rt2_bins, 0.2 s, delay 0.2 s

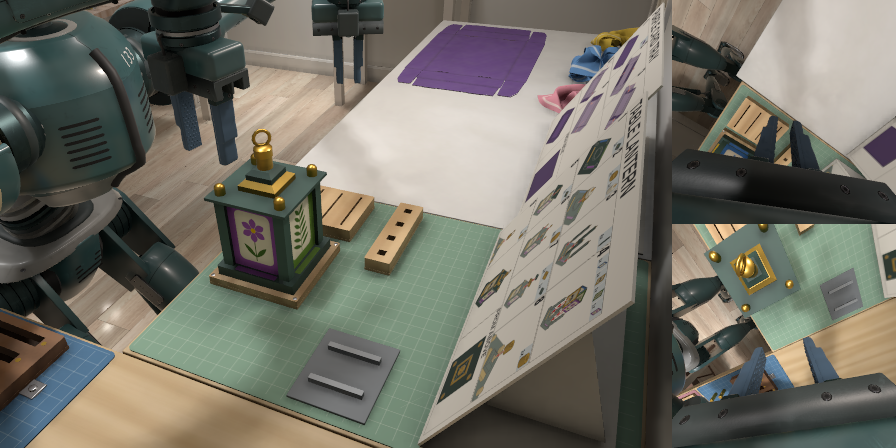R 379 -109 261, 0 1 -100, 97 -25 0, 50. L 382 282 204, 0 0 -100, 91 42 0, 18. Base. Camera 761 -589 563, -35 74 -57, 91 41 -3

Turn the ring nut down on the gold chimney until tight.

0 128 89 117 127 127 179 139 128 128 128 128 128 128 214 128 128 128
